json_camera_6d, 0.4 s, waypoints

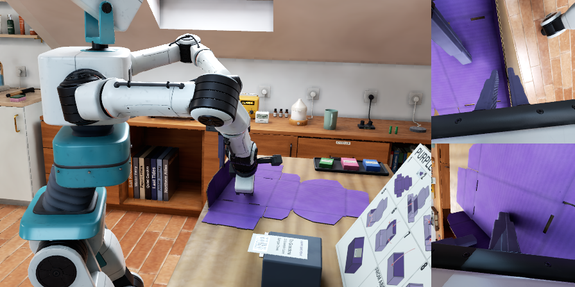R 103 138 1308, 14 45 88, -12 89 -43, 0. L 36 76 1356, -2 96 28, -96 -10 27, 20. Base. Camera 1350, 2 -96 -28
{"right": {"position": [0.103, 0.138, 1.308], "rotation": [0.983, 0.049, -0.177, -0.123, 0.893, -0.434], "gripper": 0.000}, "left": {"position": [0.036, 0.076, 1.356], "rotation": [-0.292, 0.262, -0.920, -0.956, -0.102, 0.275], "gripper": 0.020}, "base": [0.000, 0.000, 0.000]}

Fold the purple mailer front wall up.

{"right": {"position": [0.094, 0.158, 1.313], "rotation": [0.984, 0.071, -0.161, -0.139, 0.871, -0.470], "gripper": 0.000}, "left": {"position": [0.038, 0.078, 1.357], "rotation": [-0.292, 0.263, -0.920, -0.956, -0.103, 0.274], "gripper": 0.020}, "base": [0.000, 0.000, 0.000]}
